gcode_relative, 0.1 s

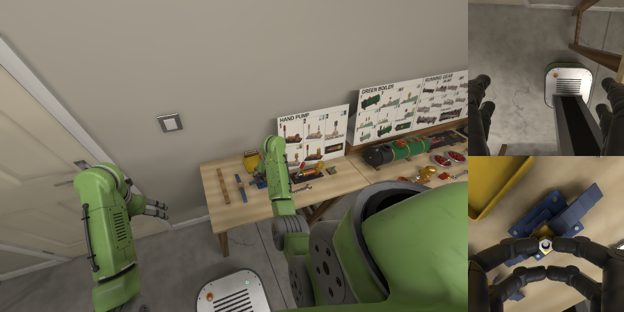R 486 -302 48, 0 0 -100, -62 -78 0, 11, tips 19 -14 130, 18 14 130, -18 7 130, -18 -7 130. L 402 221 173, 0 0 -100, 0 -100 0, 126, tips 18 74 147, 18 -74 147, -18 -74 147, -18 74 147. Base. Camera 106 -23 775, 61 -19 -77, -30 -95 0

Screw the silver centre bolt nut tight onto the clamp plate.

T1 G91 G1 X2.6 Y2.3 Z-0.1 A0.0 B-0.2 C-11.3 S0.0
T1 M100 (thumb) 0.0 1.9 -0.9
T1 M100 (index) 0.0 -3.2 -1.9
T1 M100 (middle) 0.0 -3.2 -2.0
T1 M100 (ring) 0.0 2.9 -2.1
